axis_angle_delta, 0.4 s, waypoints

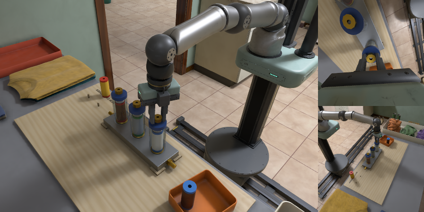R 780 39 183, 3 0 -100, -92 38 -3, 25. Base. Camera 1174 450 688, -54 -56 -63, -73 69 1

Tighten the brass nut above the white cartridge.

position: 0.0 0.0 0.1; rotation: 0.04 0.00 -1.00 38.1; gripper: 3.5
base: 0.0 0.0 0.0
